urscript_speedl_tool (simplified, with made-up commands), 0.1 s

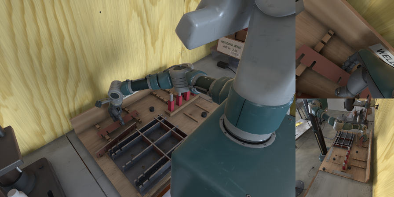R -208 704 702, 24 93 -27, -62 36 70, 41, tips 11 1 124, 21 58 125, 4 57 125, -10 40 66, -21 39 60. Base. Camera 749, -4 62 79, 100 6 0

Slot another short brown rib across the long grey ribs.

speedl(in_tool([-0.007, -0.033, -0.019, 0.00, 0.00, 0.00]), a=5)
rq_move(149)
set_thumb([0.000, 0.000, 0.000])
set_index([0.000, -0.011, -0.003])
set_middle([0.000, 0.000, 0.000])
set_ring([0.000, 0.000, 0.000])
set_little([0.000, 0.000, 0.000])
set_base([0.000, 0.000, 0.00])
